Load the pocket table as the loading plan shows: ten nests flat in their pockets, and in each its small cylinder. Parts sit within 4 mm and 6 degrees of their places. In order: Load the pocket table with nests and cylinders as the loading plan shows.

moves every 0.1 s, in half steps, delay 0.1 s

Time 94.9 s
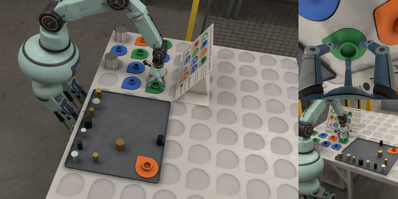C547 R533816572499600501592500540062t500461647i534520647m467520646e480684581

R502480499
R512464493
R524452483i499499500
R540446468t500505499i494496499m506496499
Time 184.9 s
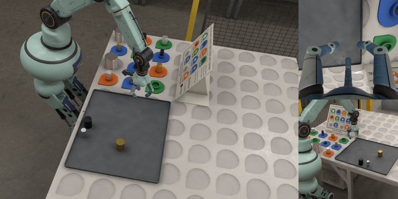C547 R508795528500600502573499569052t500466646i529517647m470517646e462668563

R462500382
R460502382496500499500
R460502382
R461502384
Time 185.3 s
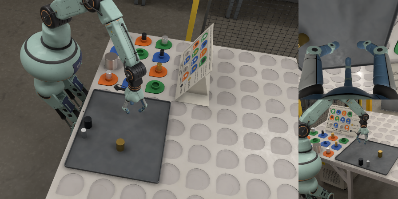C547 R500795502500600501573500569052t500466646i529517647m470517646e458673550

R461504384
R462504389
R466506398
R471508413
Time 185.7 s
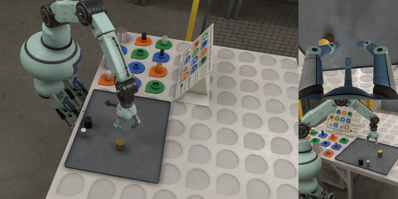C547 R492796477500600501573500569052t500466646i529517647m470517646e453683537

R477510431
R484510447
R489510467
R494510482
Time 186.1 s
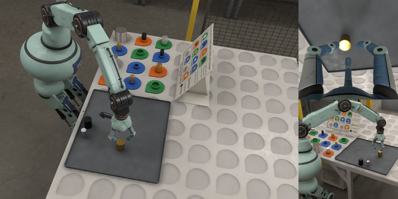C547 R488798465500600500573500569052t500466646i529517647m470517646e451691530

R497506493
hold
R500500500
hold
R500504500
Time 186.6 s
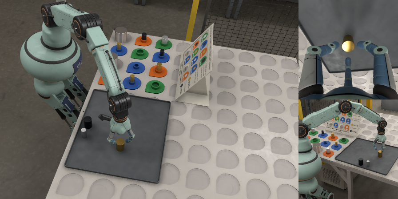C547 R488799464500600500573500569052t500466646i529517647m470517646e451692530

R502514500
R502528499
R502536499
R500540500t500503500i497498500m503498500
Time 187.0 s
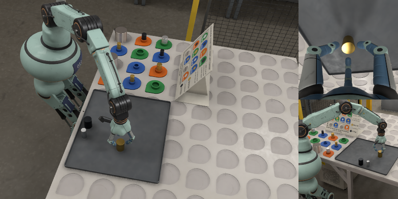C547 R488804464500600500573500569052t500466646i529517647m470517646e451696529

R500530500t500506499i492495498m508496498
R500518500t500503500i496498500m503498500
R502508500t500504501i496498501m503498501
Rt500503501i497499501m502499501
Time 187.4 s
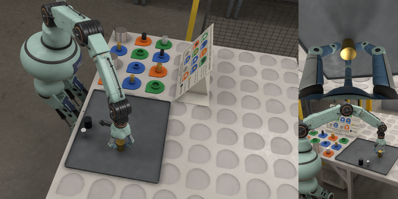C547 R488809464500600500573500569042t500470646i525514646m475515646e452699528

R500500500t500504500i496498500
Rt500505500i495497500m504498500
Rt500501500i499499500m504498500
Rt500501500i498499499m501500500
Rt500511495i485491493m512493494
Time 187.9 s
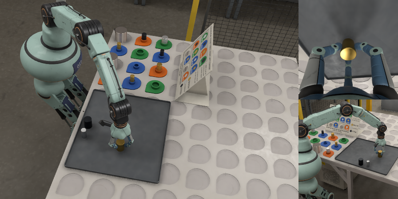C547 R488809464500600500573500569037t500473647i523513647m477513647e452699528

Rt500521491i474485485m523486487
Rt500520491i475485486
R500498500
R503494505
R505488514
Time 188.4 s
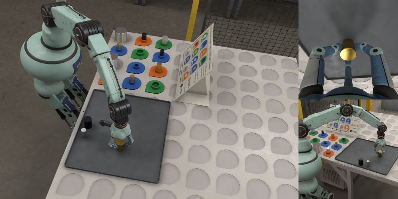C547 R489809465500600500573500569033t500475646i521513646m478512646e452699528

R512484529t500520491i475485485m523487487
R517482549t500522489i473483482m526485484
R525480569t500525488i470481480m529484482
R531480585t500526486i469480478m531483480
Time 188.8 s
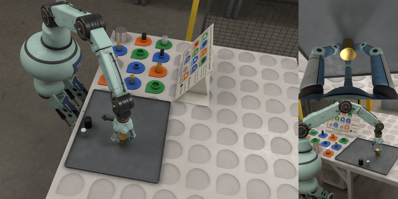C547 R492806475500600500573500569033t500475646i520513646m479512646e454691534

R534484600
R535486613
R534486617
R534488619
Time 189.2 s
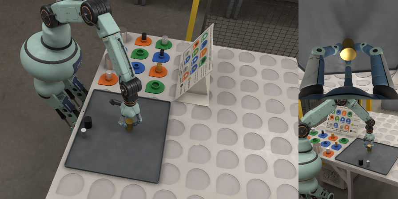C547 R500803499500600499573500569033t500476646i521513646m479512646e459679546

R532490618502498500500
R530492620
R526492619
R525490623
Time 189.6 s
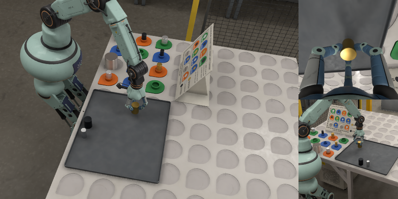C547 R506802525500600499572501569033t500476646i521513646m479512646e463672560

R523490622
R520490624
R518490623
R518490623
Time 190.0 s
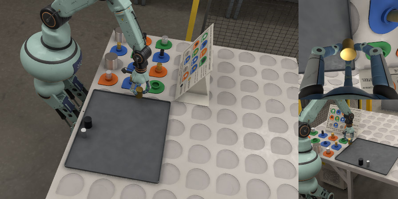C547 R510801551500600499572501569033t500476646i521513646m479512646e466666574

R514492624
R512492624
R508492623
R508490623
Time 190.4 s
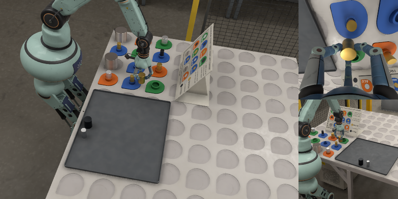C547 R512800578500600499572501569033t500476646i521513646m479512646e467663588

R505490627
R502492622
R500492623
R500492625
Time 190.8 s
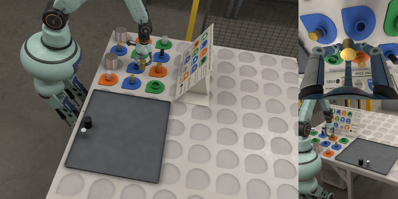C547 R512799605500600499572501569033t500476646i521513646m479512646e467662602

R498492623t500525487i469479478
R494496616502498500500
R493498607
R493500593
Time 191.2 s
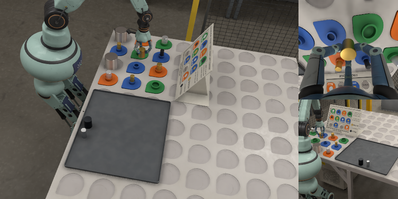C547 R511798631500600499572501570033t500476646i521513646m479512646e466663615

R493502574
R495504556
R496506536
R498506518
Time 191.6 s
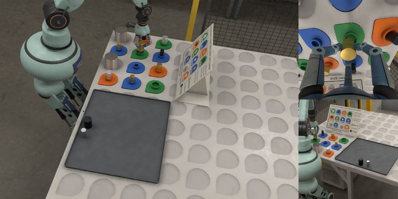C547 R510800644500600500572501570033t500476646i521513646m479512646e466665622

R500502508
hold
hold
hold
R500504498502500499500
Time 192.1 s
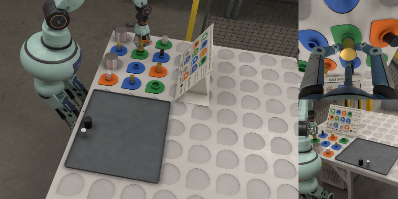C547 R510801645500600500572500570033t500476646i521513646m479512646e467665623

R499514496
R499516498
R500514500
R500516500
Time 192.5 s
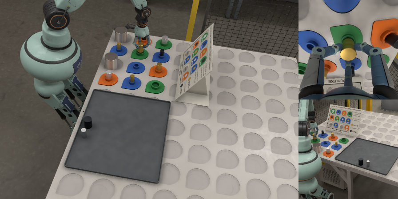C547 R510804645500600501572499570033t500475646i521513646m479512646e468668623

R500524500t500519491i476483485m524487486
R500520500t500507498i491494497m509495497
R500510500t500499500i501500500m499500500
Rt500497500i502502500m497502500
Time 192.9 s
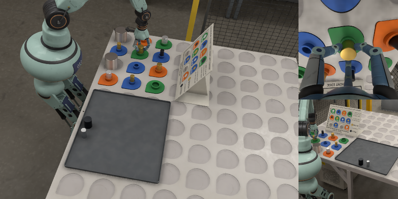C547 R510809645500600501572499570034t500474646i522513647m479513646e471671624

R498500500t500496499i504503499m496502499
Rt500493500i507504499m494503500
Rt500495500
R500498500i504501500
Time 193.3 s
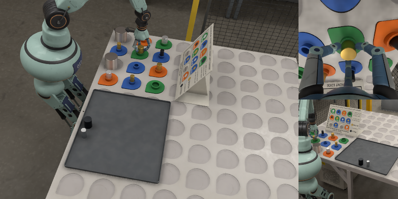C547 R510809645500600501572499570046t500469646i527516646m474515646e471671624

R500488500
R499478498
R496466493
R492456482t500504500i496498500m504498500
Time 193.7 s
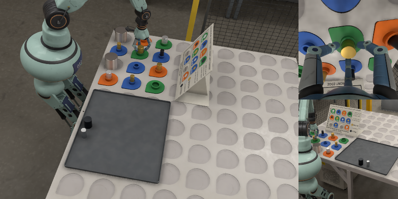C547 R509806644500600501572499570050t500467646i529517646m472516646e468667623

R482458455500498500500
R472466428
R461474405500496502500t500503500i496498500m503498500
R454480391500496502500t500505499i492496498m507496498
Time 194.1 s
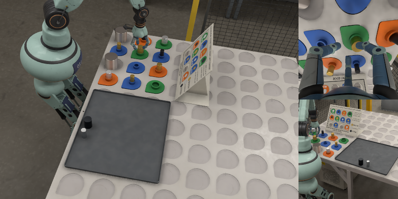C547 R505797632501600501571499571042t500471646i526515646m475515646e462658614

R453488386500496500500t500502500i498499500m501499500
R451494384498496500500t500507498i491495497m509495497
R453498386498496501500t500498501i502501501m498501501
R451500384498496501500t500498501
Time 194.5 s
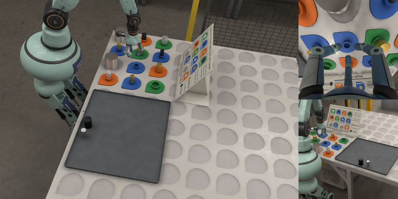C547 R495795608501600502568498573029t500476645i519511645m481511645e457653601

R453500382498496501500
R452502382498496501500
R453502384498496500500
R451502384498496500500
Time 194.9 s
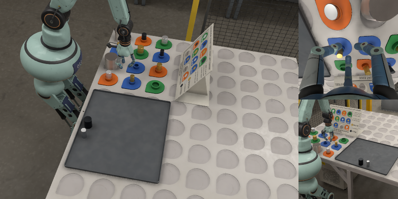C547 R485795582500600502566499575037t500473646i523513646m477513646e453651587

R453500384498496501500
R453502384498496501500
R453502384498496501500
R450502381498494501500
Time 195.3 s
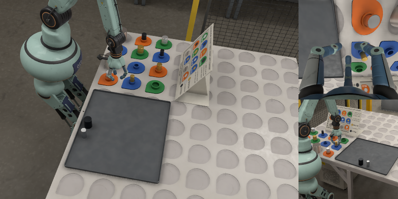C547 R475795557501600502564498577037t500473646i523513646m477513646e448651574

R452502382
R453502384498496501500
R452502382498496501500
R452502382498496501500
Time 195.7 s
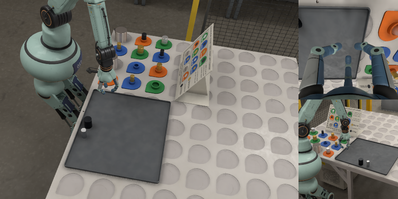C547 R464795532500600501561499579037t500473646i523513646m477513646e443654561

R453502384498496501500
R452502382498496501500
R451502384498496501500
R454504389498496501500
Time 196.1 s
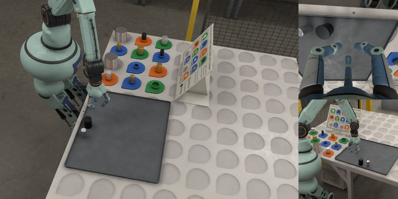C547 R454795507500600501558499581037t500473646i523513646m477513646e437659547

R460506400498496500500
R463508411498496500500
R471510430
R478510446498498501500
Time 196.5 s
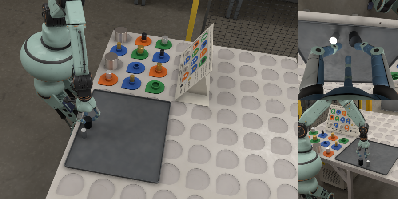C547 R446796486501600501556499583037t500473646i523513646m477513646e433666537

R485512466
R492512482
hold
hold
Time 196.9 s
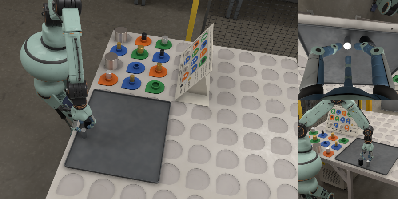C547 R443799479500600500555500583037t500473646i523513646m477513646e432669534

hold
hold
R500514500
R500530500
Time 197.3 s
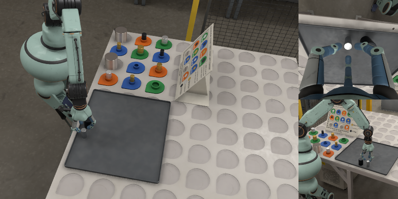C547 R443799479500600500555500583037t500473646i523513646m477513646e432670533

R500538498
R500536498t500504500i497498500m503498500
R500528500t500506498i493496497m507496497
R500518500t500504500i497498500m503498500
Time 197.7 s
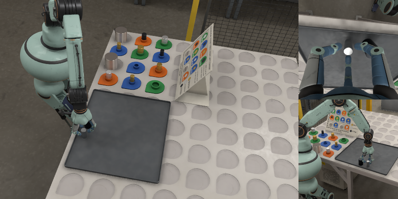C547 R443807479500600500556500583034t500475646i522513646m478513646e433674530

Rt500504501i497498501m503498501
R500502500t500502501
Rt500504501i497498501m503498501
Rt500505500i496497500m504497500
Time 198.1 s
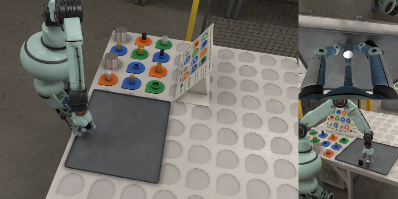C547 R443809479500600500556500583025t500479647i518510647m482510647e433675530

Rt500505500i495497500m505497500
Rt500503499i497498499m503498499
Rt500512494i485492491m515491491
Rt500521487i474485481m526485481
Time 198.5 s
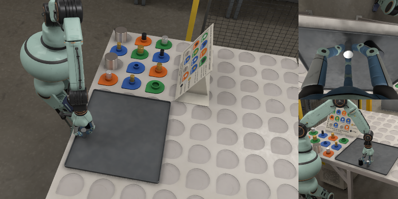C547 R443808479500600500556500583020t500482647i516509647m484509647e433675530

Rt500526484i468482475m532482475
R500498500i470483477
R500490500
R501480502
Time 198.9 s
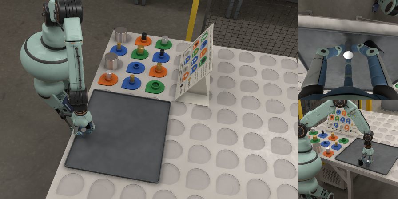C547 R443808479500600500556500583018t500484646i515508646m485509646e433675530

R503464505i470483477m530481476
R506448512
R513434526
R522428546
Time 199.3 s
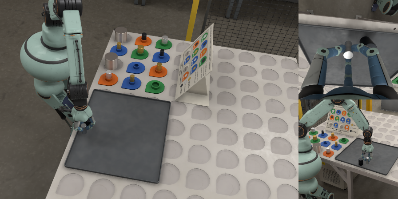C547 R445797482500600500556500583018t500484646i515508646m485509646e432667536

R533442571
R542458592
R552478604
R556494612
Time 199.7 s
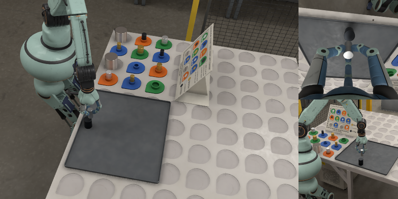C547 R453788501500600499556501583018t500484646i515508646m485509646e435655551

R556504614
R554508613
R554508613
R555508616
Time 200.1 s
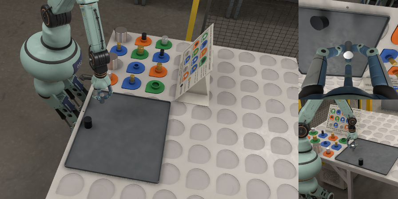C547 R465789526500600499555501583018t500484646i515508646m485509646e441651564

R556506614
R556506614
R556508614
R555508616
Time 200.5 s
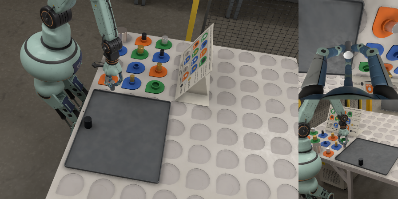C547 R476790551499600499555501583018t500484646i515508646m485509646e446650575

R557506616
R555506616
R556508614
R558510614
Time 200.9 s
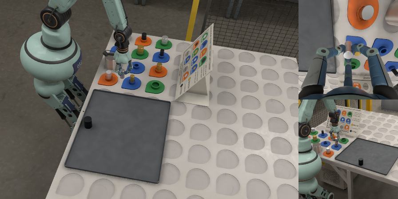C547 R487792576499600499555501583018t500484646i515508646m485509646e452650587

R558512614
R554514613
R550516602
R543518588
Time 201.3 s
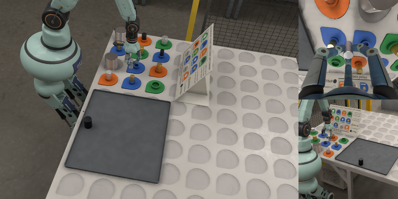C547 R498795599499600499555501583018t500484646i515508646m485509646e459654599

R534520567
R527522551
R516520530
R507516516
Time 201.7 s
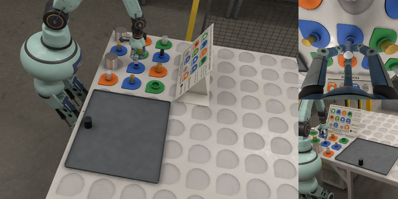C547 R504799611499600499556501583018t500484646i515508646m485509646e464659605

R503508505
hold
hold
R500512498
